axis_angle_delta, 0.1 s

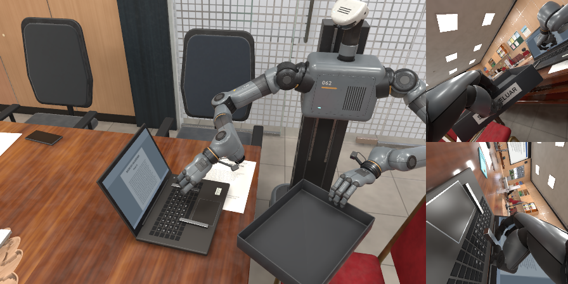R 560 -554 73, -2 -61 -79, 94 -28 19, 2, tips 17 33 107, 25 57 109, 6 45 63, -13 42 57. L 565 -43 106, 44 -43 -79, -57 55 -61, 1, tips 17 -43 122, 25 -62 124, 6 -58 124, -14 -58 119. Camera 1390 -298 874, -81 -15 -57, -17 98 0

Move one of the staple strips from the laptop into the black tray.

right position: 1.4 2.3 4.2; rotation: 0.00 0.00 1.00 3.5; gripper: 0.0; thumb: 0.1 0.5 -0.2; index: 0.0 -0.6 -0.3; middle: 0.0 0.0 0.0; ring: 0.0 0.0 0.0
left position: 0.0 0.0 0.1; rotation: -0.58 -0.82 -0.01 1.0; gripper: 0.0; thumb: 0.4 -3.0 -1.7; index: -0.1 1.8 -0.7; middle: 0.0 1.2 -0.7; ring: 0.0 0.5 -0.2
